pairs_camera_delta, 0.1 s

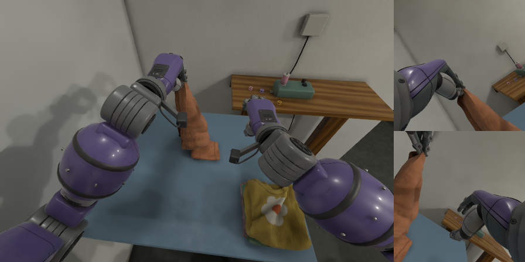R 145 -34 505, 2 10 99, 3 -99 10, 55, tips 15 12 125, 21 82 125, 4 82 125, -12 82 122. L -41 -138 472, 19 -4 98, -18 98 7, 0, tips 14 -40 124, 22 -49 125, 3 -48 126, -13 -47 122. Base. Head 8 48. Camera 544, 0 -67 -74

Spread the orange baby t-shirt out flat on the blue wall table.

R: position x=-4 y=-1 z=-4 rotation rx=+0.5 ry=-1.4 rz=-0.8 grip=+1 thumb thumb_x=+0 thumb_y=-1 thumb_z=+0 index index_x=+0 index_y=+1 index_z=+0 middle middle_x=+0 middle_y=+0 middle_z=+0 ring ring_x=+0 ring_y=+0 ring_z=+0 | L: position x=-3 y=-9 z=-11 rotation rx=+1.5 ry=-2.3 rz=-2.5 thumb thumb_x=+8 thumb_y=-41 thumb_z=-26 index index_x=-5 index_y=+27 index_z=-15 middle middle_x=+2 middle_y=+14 middle_z=-8 ring ring_x=+0 ring_y=+0 ring_z=+0 | base forward=+0 left=+0 turn_left=+0.0
